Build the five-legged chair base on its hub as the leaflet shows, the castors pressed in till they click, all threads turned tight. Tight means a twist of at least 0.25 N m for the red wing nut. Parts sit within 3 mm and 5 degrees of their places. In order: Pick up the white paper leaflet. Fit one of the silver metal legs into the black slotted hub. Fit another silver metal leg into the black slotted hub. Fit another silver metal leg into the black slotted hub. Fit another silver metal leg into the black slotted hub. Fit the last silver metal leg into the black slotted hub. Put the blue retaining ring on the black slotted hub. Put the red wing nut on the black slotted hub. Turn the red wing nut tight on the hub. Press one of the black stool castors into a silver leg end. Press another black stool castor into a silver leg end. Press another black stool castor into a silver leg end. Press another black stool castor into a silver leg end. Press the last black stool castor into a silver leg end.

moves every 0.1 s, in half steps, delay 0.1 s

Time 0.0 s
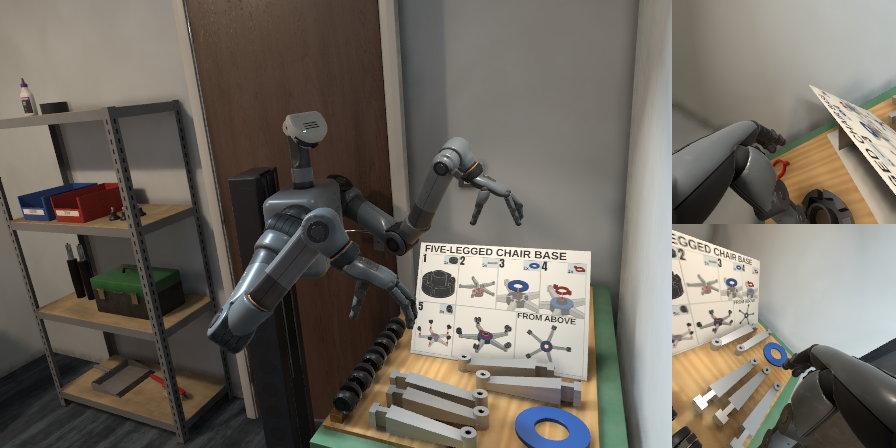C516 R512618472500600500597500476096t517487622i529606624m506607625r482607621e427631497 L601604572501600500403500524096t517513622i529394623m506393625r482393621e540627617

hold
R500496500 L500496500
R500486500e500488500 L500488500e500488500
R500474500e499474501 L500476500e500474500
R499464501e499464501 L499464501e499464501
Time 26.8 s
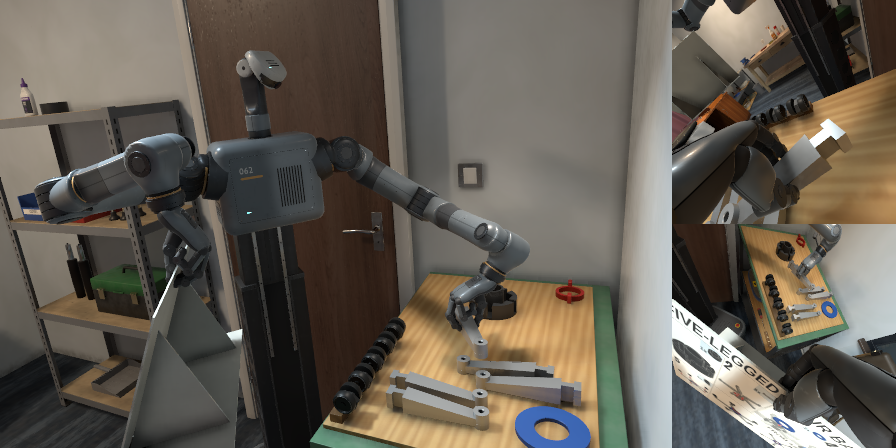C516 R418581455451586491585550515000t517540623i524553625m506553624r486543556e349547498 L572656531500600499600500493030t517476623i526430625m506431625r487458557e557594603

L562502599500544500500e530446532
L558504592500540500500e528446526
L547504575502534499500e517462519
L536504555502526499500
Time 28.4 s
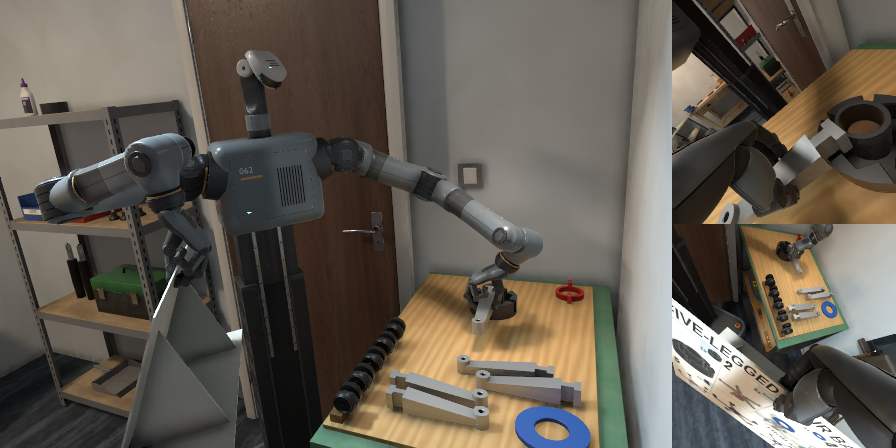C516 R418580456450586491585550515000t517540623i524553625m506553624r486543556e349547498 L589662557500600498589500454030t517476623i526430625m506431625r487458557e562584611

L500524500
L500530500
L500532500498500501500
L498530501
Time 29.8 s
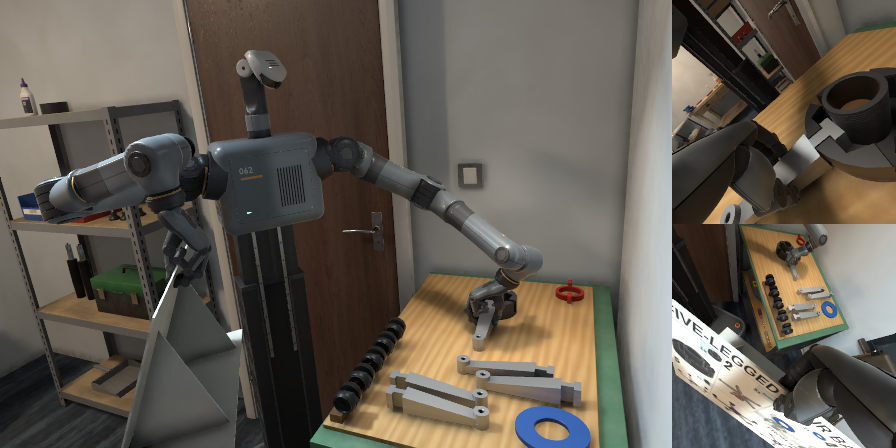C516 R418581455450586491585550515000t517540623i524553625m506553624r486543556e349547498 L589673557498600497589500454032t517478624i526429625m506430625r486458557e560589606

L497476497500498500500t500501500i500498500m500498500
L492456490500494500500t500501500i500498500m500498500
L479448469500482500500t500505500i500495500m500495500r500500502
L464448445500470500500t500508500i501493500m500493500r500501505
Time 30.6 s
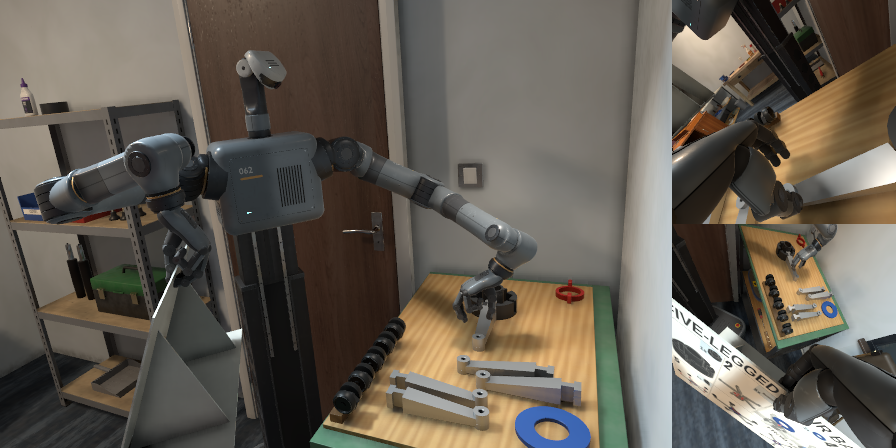C516 R418581455450586491585550515000t517540623i524553625m506553624r486543556e349547498 L575659536500600497600500492049t517486624i526421625m506421625r487460565e560590606

L440500407500450500500
L440498407501450502500t500499500r500500501e488522479
L439500405500448500500
L440500407500448500500
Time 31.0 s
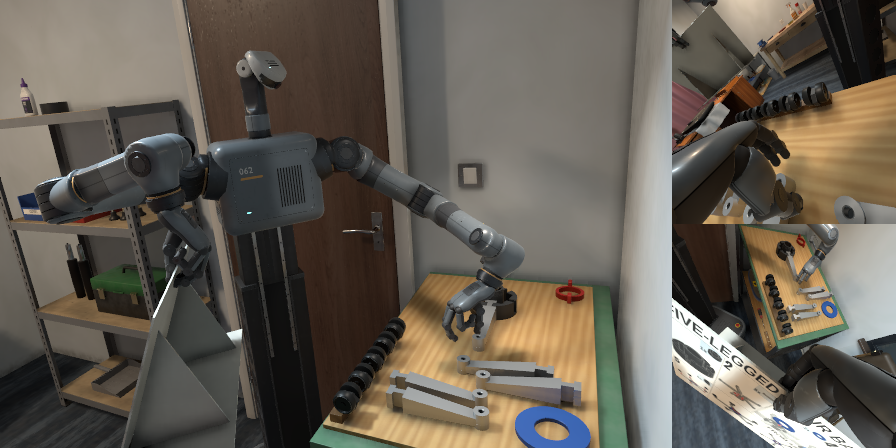C516 R418581456450586491585550515000t517540623i524553625m506553624r486543556e349548498 L562659515501600499595499530048t517486624i526421625m506421625r487460567e557595601

L440500407500450500500
L440500407498450501500
L438500407498450501500
L440500407500450500500
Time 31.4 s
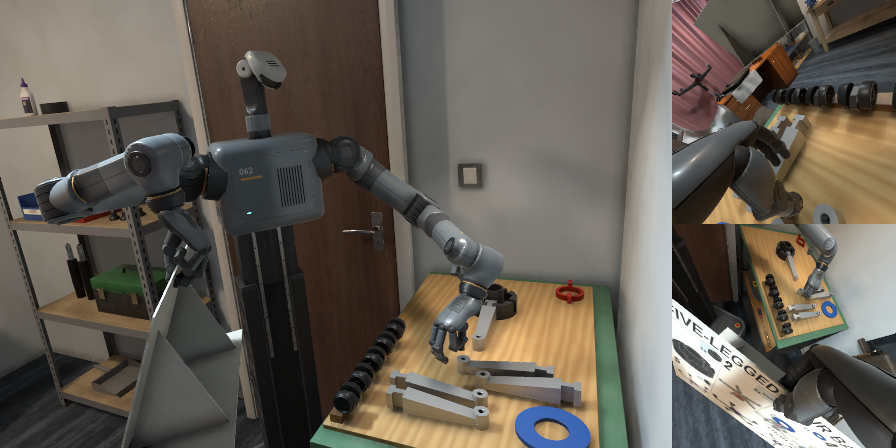C516 R418581456450586491585550515000t517540623i524553625m506553624r486543556e349548498 L549659495501600500577500564048t517485624i526421625m506421625r487460567e552601594

L444502412500452500500
L449504420500458500500
L456506435499466498500
L466508450497472499500
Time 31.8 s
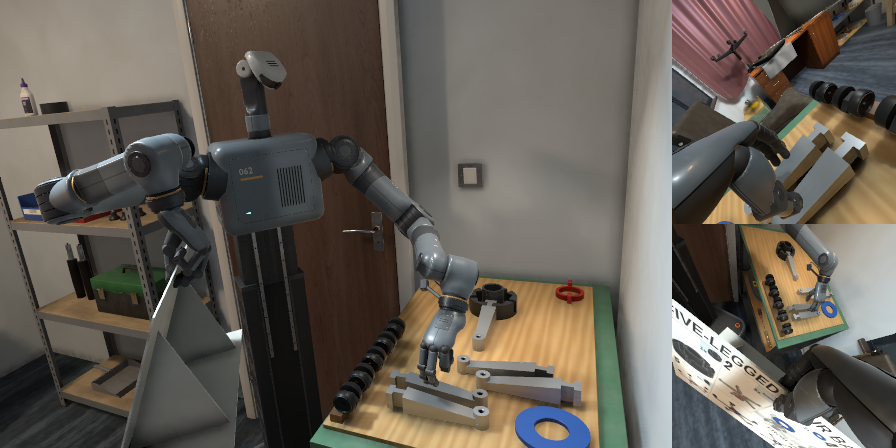C516 R418581455450586491585550515000t517540623i524553625m506553624r486543556e349548498 L538659477500600501553499585048t517485624i526421625m506421625r487460567e545606585

L478510467497480499500
L487512481499490498500
L495508493499496498500
hold
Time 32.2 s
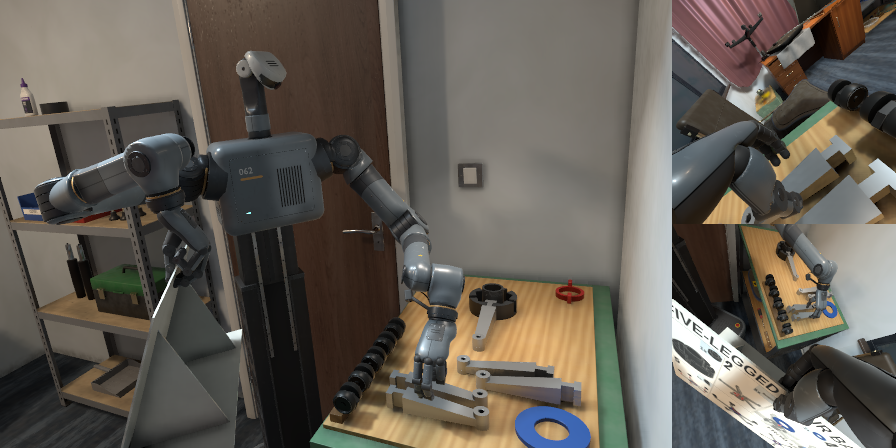C516 R418581456451586491585550515000t517540623i524553625m506553624r486543556e349548498 L534661472501600500545499589048t517485624i526421625m506421625r487460567e542608582

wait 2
L500500500
hold
Le475516496
Le452530496
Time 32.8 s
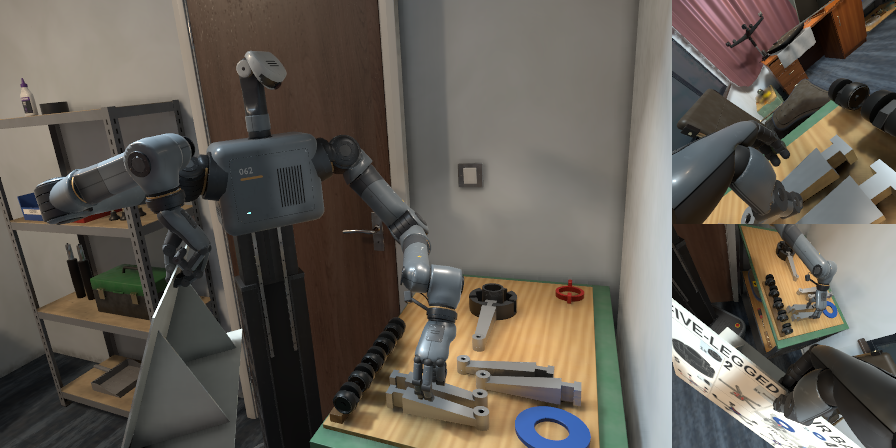C516 R418581456450586491585550515000t517540623i524553625m506553624r486543556e349548498 L534661472501600500545500589048t517485624i526421625m506421625r487460567e540610581

Le444534492
Le443530488
Le442526486
L501500502e453518487
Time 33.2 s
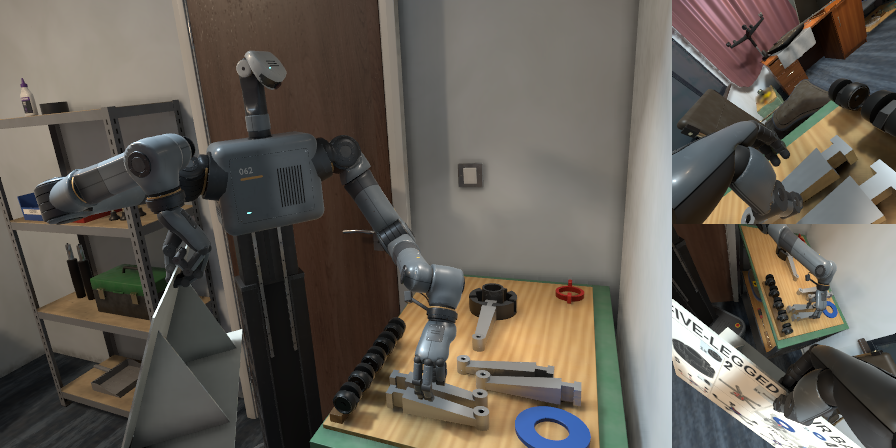C516 R418581456450586491585550515000t517540623i524553625m506553624r486543556e349547498 L534661472501600500545500589048t517485624i526421625m506421625r487460567e528616579

Le476508491
hold
hold
L499508496501500502500
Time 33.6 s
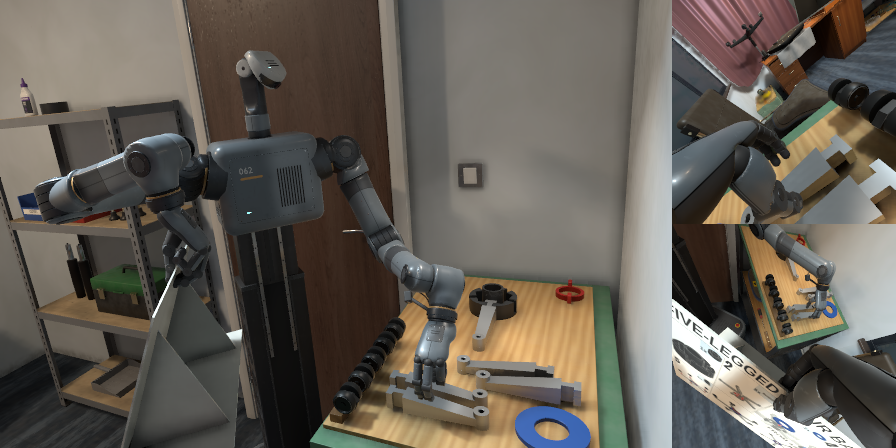C516 R418581455451586491585550515000t517540623i524553625m506553624r486543556e349547498 L534661472501600500545500589048t517485624i526421625m506421625r487460567e524617578

L497520492
L498534494
L499540496
L499534498
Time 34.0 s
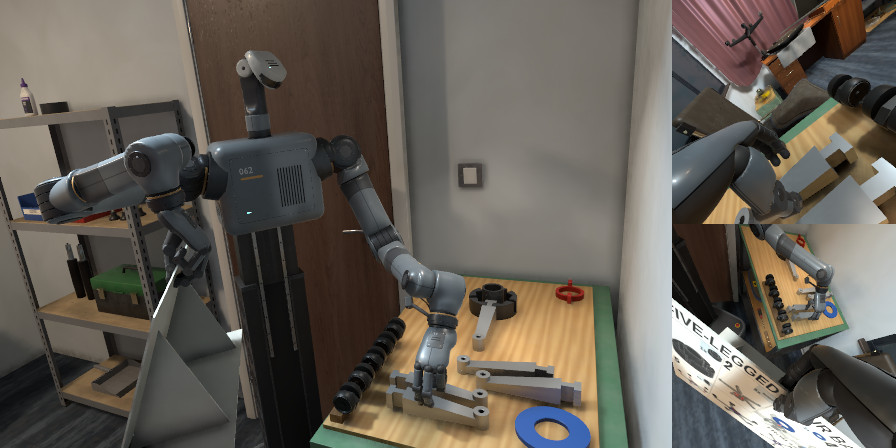C516 R418581455451586491585550515000t517540623i524553625m506553624r486543556e349547498 L534667471500600500545500589048t517485624i526421625m506421625r487460567e524617577

L499522498
L497512499
hold
hold
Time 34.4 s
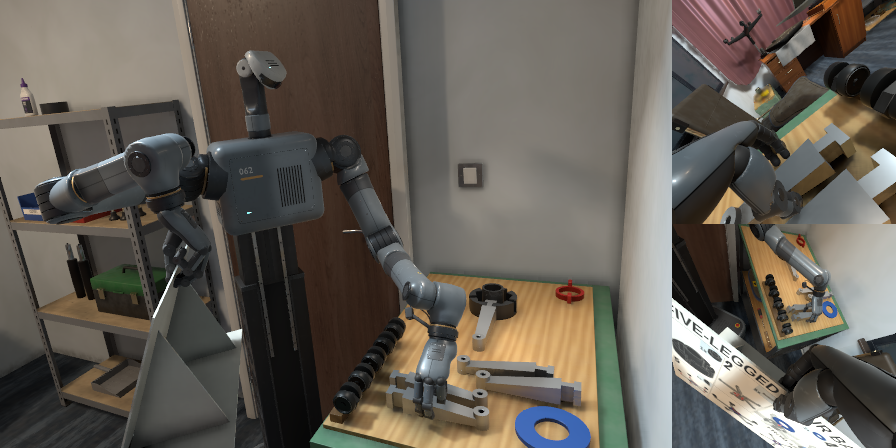C516 R418581456450586491585550515000t517540623i524553625m506553624r486543556e349547498 L534671470500600500545500589048t517485624i526421625m506421625r487460567e523617576

hold
Lt500494500i499506500m500507500
Lt500489500i499511500m500512500
Lt500488500i499512500m500513500
Lt500498500i500500499m500500499
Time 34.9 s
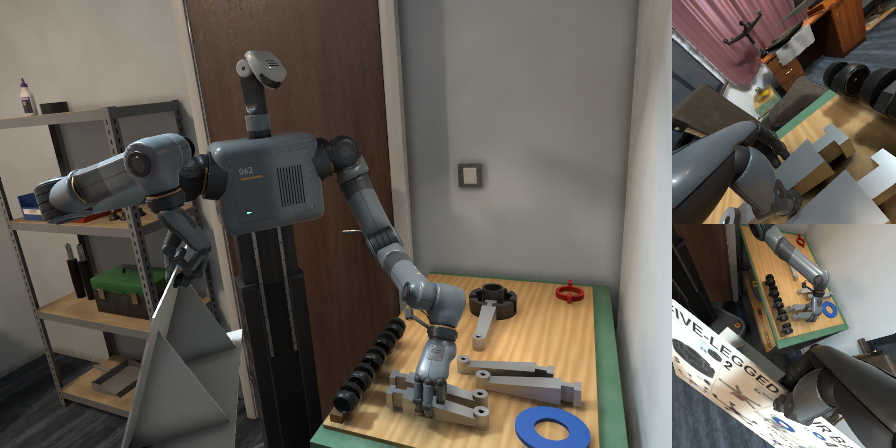C516 R418581456450586491585550515000t517540623i524553625m506553624r486543556e349547498 L534671471500600500545500589034t517480624i526429625m506430625r487460567e523617576

Lt501491498i500501499m500501498r500500498
Lt502480494i500506498m500506496r500500497
Lt503475492i499512497m500511495
Lt502478493r500500497
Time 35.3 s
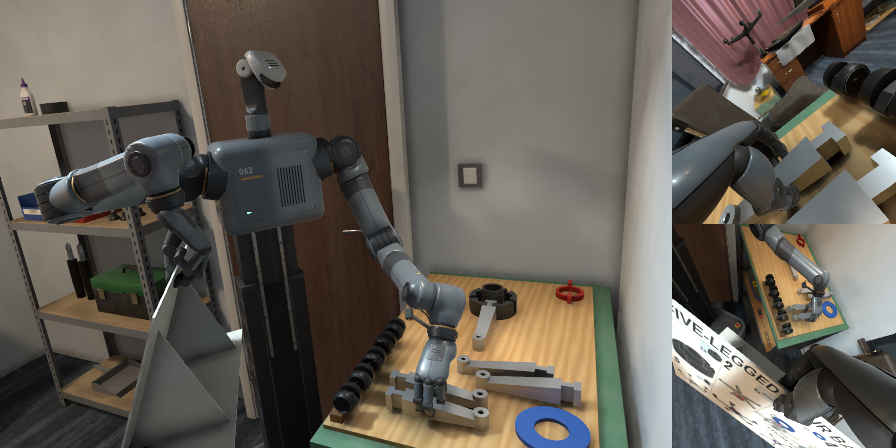C516 R418581455451586491585550515000t517540623i524553625m506553624r486543556e349547498 L534671470500600500545500589031t517476623i526428624m506429624r487460565e523617576

L501484502t502475492i499516496m500516495r500500497
L501462502r500500497
L506436506500498500500m500515495r500500497
L514412516500496500500t503474492m500514495
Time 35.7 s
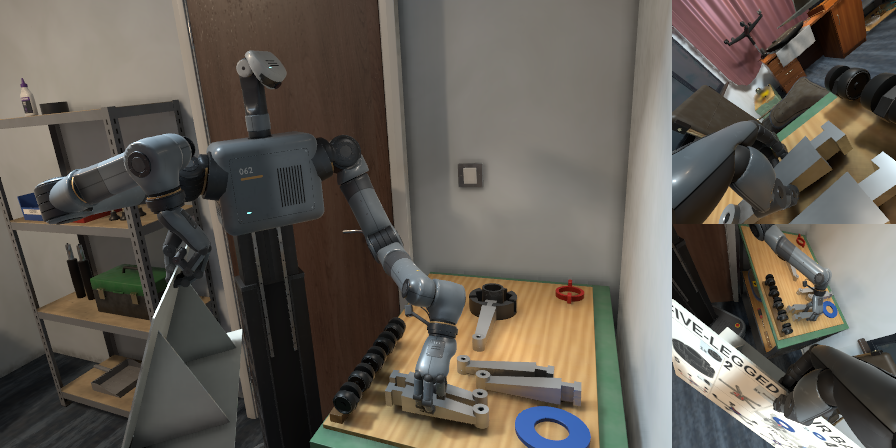C516 R418581455450586491585550515000t517540623i524553625m506553624r486543556e349547498 L534666471500600500545500589030t516476623i526430624m506431624r487460561e524617577

L530408536500492500500r500499497
L547422562500488500500
L565446583500484500500
L573472595501480502500r500499499e504508573
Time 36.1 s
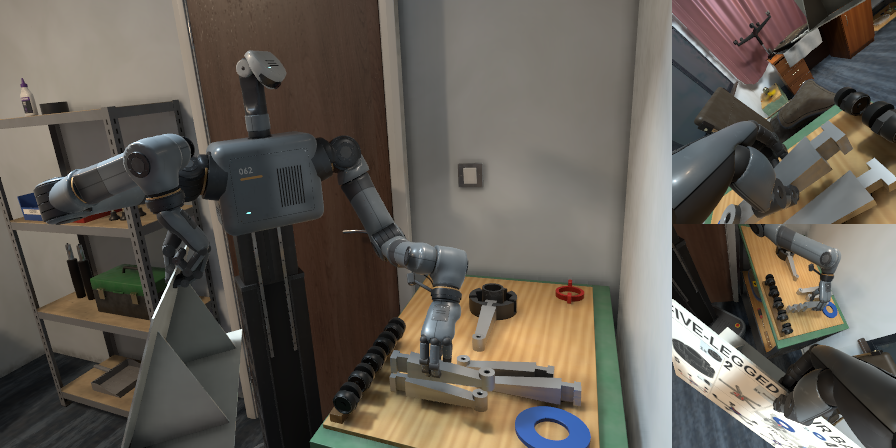C516 R418581455451586491585550515000t517540623i524553625m506553624r486543556e349547498 L541649480500600499538500593030t516476623i526430624m506431624r487459558e528618588

L577490600501480502500e497508575
L578496602502480499500
L575496599502480499500
L575498599502480499500
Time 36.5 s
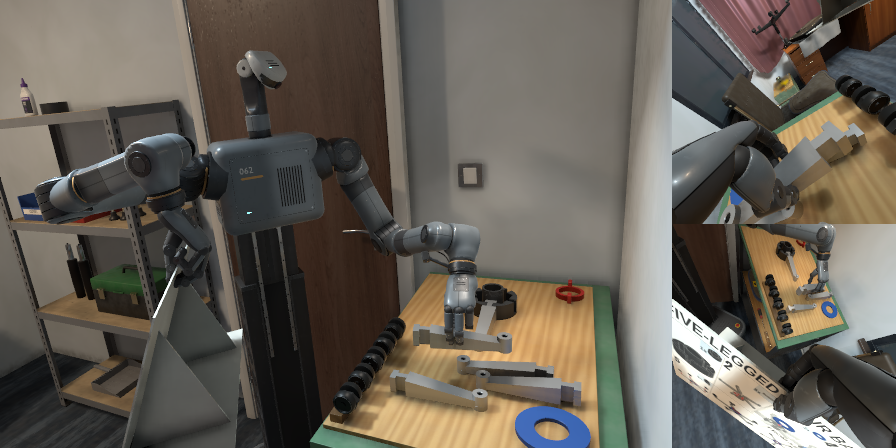C516 R418581455451586491585550515000t517540623i524553625m506553624r486543556e349547498 L558646502500600500523500597030t516477623i526430624m506431624r487458557e528618604

L575498601500480500500
L577498600500480500500
L577498600502480499500e492492549
L577498598502480499500
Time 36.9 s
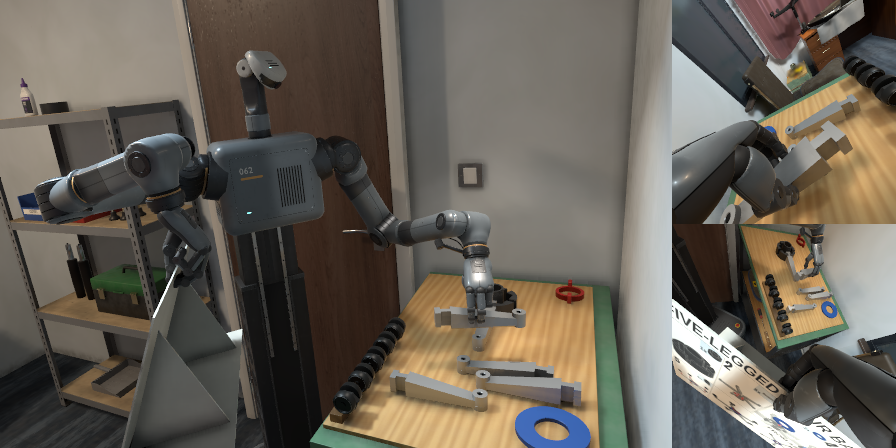C516 R418581455451586491585550515000t517540623i524553625m506553624r486543556e349547498 L573646521500600499510501599030t516477623i526430624m506431624r487458557e527617615

L575498599500480500500
L575496599500480500500
L577496598502478499500
Rt510540476i498473485m500486493 L577498600502478499500
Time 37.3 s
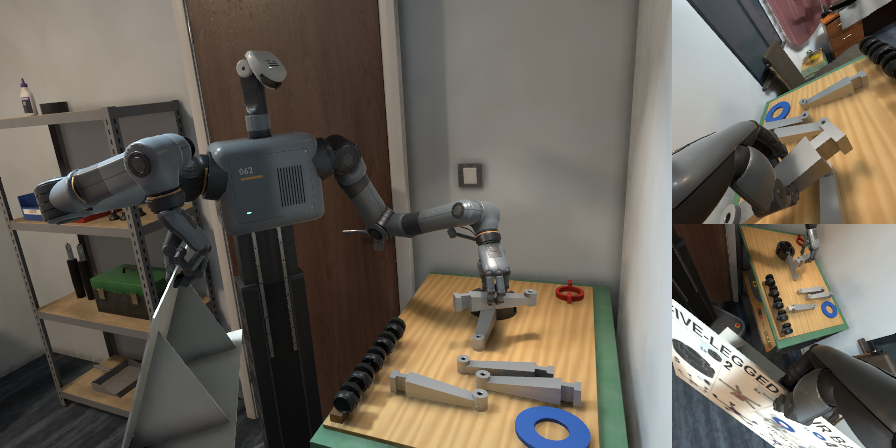C516 R418581455451586491585550515000t517540623i524553625m506553624r486543556e349547498 L591646545499600499493500600030t516477623i526430624m506431624r487458557e526614626

L575498601502480499500
L575496599499480498500
L575496599499480498500e512486515
L575496599502480499500e518484509
